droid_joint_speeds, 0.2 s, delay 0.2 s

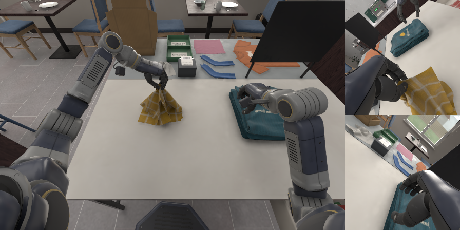R joints 53 41 -51 118 30 -87 15, 511 -234 1011, 24 2 -97, 97 9 24, 51, tips 15 14 124, 21 80 125, 4 80 125, -13 81 122, -28 83 109. L joints 30 68 -50 66 89 -85 -53, 579 105 1011, 4 -17 -98, -19 97 -18, 0, tips 16 -46 121, 21 -59 125, 4 -57 124, -13 -54 122, -27 -56 109. Torso joints 575. Base. Head 5 52. Camera 109 6 1429, 61 5 -79, 9 -100 0

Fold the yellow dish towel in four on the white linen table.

[0.00, 0.00, 0.00, 0.00, 0.00, 0.00, 0.00, 0.46, 0.000, 0.000, 0.000, 0.000, 0.000, 0.000, 0.000, 0.000, 0.000, 0.000, 0.000, 0.000, 0.000, 0.000, 0.000, 0.11, 0.06, 0.11, 0.21, 0.07, -0.14, 0.17, 1.00, 0.000, 0.000, 0.000, 0.000, 0.000, 0.000, 0.000, 0.000, 0.000, 0.000, 0.000, 0.000, 0.000, 0.000, 0.000, 0.000, 0.000, 0.000, 0.00, 0.00, 0.00]
